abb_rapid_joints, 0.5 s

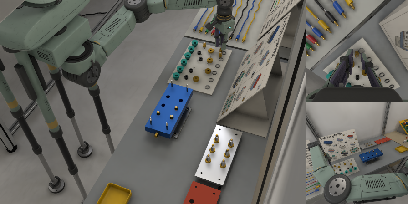R joints -90 100 87 68 82 97 144, 583 513 893, 0 0 -100, 84 -55 0, 21. Torso joints 605. Base. Camera 1073 -720 2029, -39 53 -75, 85 52 -8
MoveAbsJ [-89.7,100.5,86.8,68.1,81.5,97.0,144.1], vmax, fine, tool0;
g_MoveTo 21.0;
Set_torso [604.5];
Set_base [0.0,0.0,0.0];

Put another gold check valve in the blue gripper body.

MoveAbsJ [-90.0,99.6,87.3,68.8,82.1,96.1,143.7], vmax, fine, tool0;
g_MoveTo 20.4;
Set_base [0.0,0.2,0.0];
